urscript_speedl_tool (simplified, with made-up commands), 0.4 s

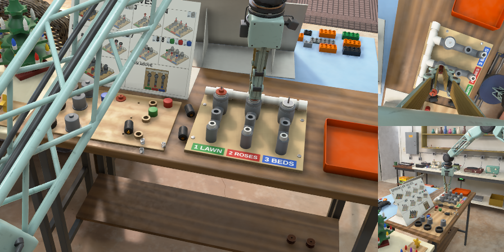R 207 754 1088, 0 100 0, -6 0 -100, 14. Base. Camera 1662, 2 63 77, 100 -3 0

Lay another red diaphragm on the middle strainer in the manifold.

speedl(in_tool([0.000, 0.000, 0.000, 0.00, 0.00, 0.00]), a=5)
rq_move(213)
set_base([0.000, 0.000, 0.000])
